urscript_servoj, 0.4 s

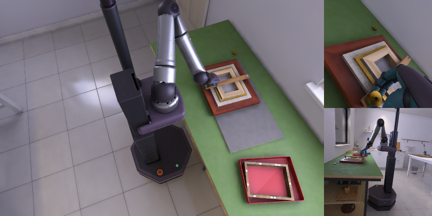R joints -64 59 -53 140 -35 -52 60, 386 99 917, 0 0 -100, 95 31 0, 22, tips 15 27 124, 24 64 125, 6 64 125, -10 43 56, -22 42 51. Torso joints 783. Base. Camera -83 -459 1989, 12 43 -90, 94 -35 -4
servoj([-1.1196, 1.0249, -0.9182, 2.4457, -0.6075, -0.9066, 1.0405])
rq_move(198)
set_thumb([0.015, 0.027, 0.124])
set_index([0.024, 0.064, 0.125])
set_middle([0.006, 0.064, 0.125])
set_ring([-0.010, 0.043, 0.056])
set_little([-0.022, 0.042, 0.051])
set_torso([0.783])
set_base([0.000, 0.000, 0.0000])

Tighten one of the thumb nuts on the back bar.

servoj([-1.3824, 0.9465, -0.8371, 2.3015, -0.0103, 0.0424, 1.5197])
rq_move(237)
set_thumb([0.017, 0.045, 0.119])
set_index([0.022, 0.055, 0.123])
set_middle([0.006, 0.057, 0.122])
set_little([-0.021, 0.042, 0.051])
set_base([0.000, 0.000, -0.0005])
